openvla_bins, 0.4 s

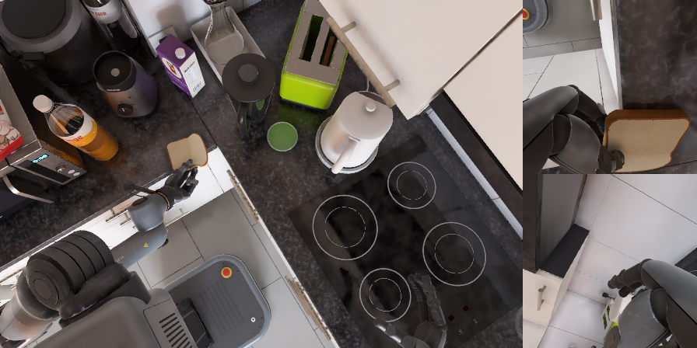R 259 236 685, -58 -81 2, 78 -55 30, 96, tips 17 -13 122, 29 106 124, 6 107 125, -18 107 121. L -216 -24 1129, 48 -82 31, -6 -38 -92, 11, tips 17 -33 123, 25 -62 125, 6 -59 125, -13 -40 67. Camera 1100, -1 -23 -97

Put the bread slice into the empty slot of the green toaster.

128 128 128 128 128 128 255 128 128 128 128 128 128 128 128 128 128 128 128 129 121 117 110 135 120 21 128 127 129 128 128 128 128 128 128 128 128 128
